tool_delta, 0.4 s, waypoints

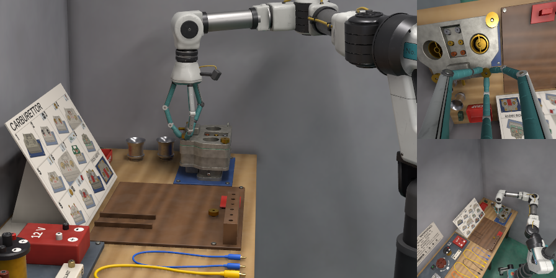R -52 523 1831, 0 100 0, -66 0 -75, 18, tips 0 -16 199, 13 8 199, -13 8 199. Base. Camera 644, 1 28 96, 100 -2 0

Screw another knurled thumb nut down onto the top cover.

R500500498500500525502t500498500i501500500m499501500 B500500500
